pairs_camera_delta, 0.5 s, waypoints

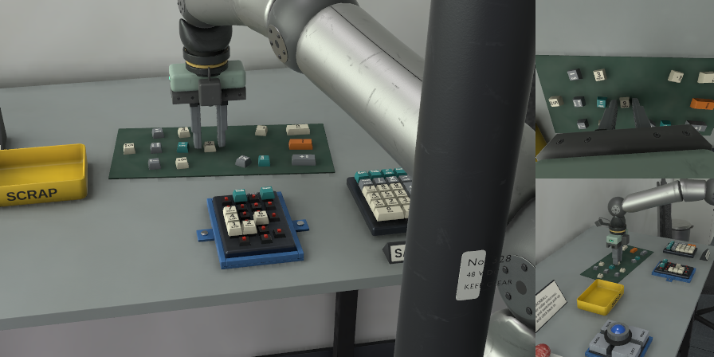R -91 -63 1320, -1 86 51, 99 -8 14, 26. Camera 647, 0 -86 -51

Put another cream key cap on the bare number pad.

position x=+0 y=+5 z=+4 rotation rx=+0.1 ry=+0.0 rz=+0.0 grip=-12
